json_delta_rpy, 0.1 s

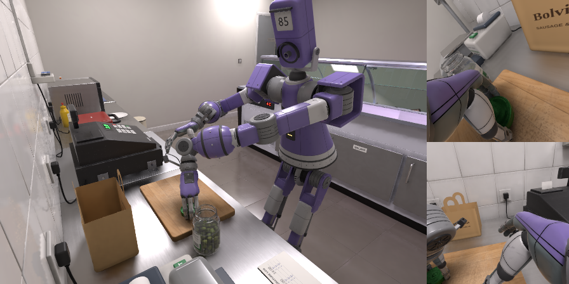R 521 -162 172, 38 55 -74, 89 -43 14, 96, tips 15 -13 123, 21 106 124, 4 107 125, -12 107 121. L 609 44 36, 0 0 -100, -41 -91 0, 65, tips 15 -5 124, 21 -84 125, 4 -87 125, -12 -83 122. Camera 912 704 589, -49 -78 -38, -84 54 -2

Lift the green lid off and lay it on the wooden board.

{"left": {"position": {"x": 0.0, "y": -0.1, "z": 0.8}, "grip": 0.71, "thumb": {"thumb_x": 0.1, "thumb_y": 1.9, "thumb_z": -0.1}, "index": {"index_x": 0.0, "index_y": -1.9, "index_z": 0.0}, "middle": {"middle_x": -0.2, "middle_y": -1.9, "middle_z": -0.3}, "ring": {"ring_x": 0.1, "ring_y": -2.1, "ring_z": 0.0}}}
